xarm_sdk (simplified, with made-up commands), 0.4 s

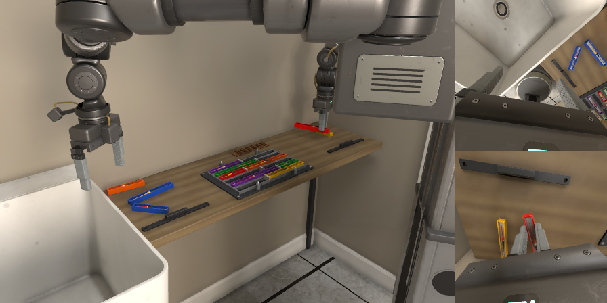R 214 -708 61, 0 0 -100, 25 97 0, 17. L 608 177 225, 0 0 -100, 0 -100 0, 110. Base. Camera 100 782 597, 31 -86 -41, -94 -33 -2
right.set_servo_cartesian([214.5, -707.6, 61.0, -179.9, 0.1, 165.4])
right.set_gripper_position(132)
left.set_servo_cartesian([608.3, 176.8, 225.0, -179.9, 0.1, 0.0])
left.set_gripper_position(850)
base.move(0.0, 0.0, 0.0)

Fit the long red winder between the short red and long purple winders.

right.set_servo_cartesian([259.0, -617.4, 60.7, -180.4, 0.2, 182.2])
right.set_gripper_position(87)
left.set_servo_cartesian([608.0, 176.9, 225.2, -180.0, 0.0, 0.0])
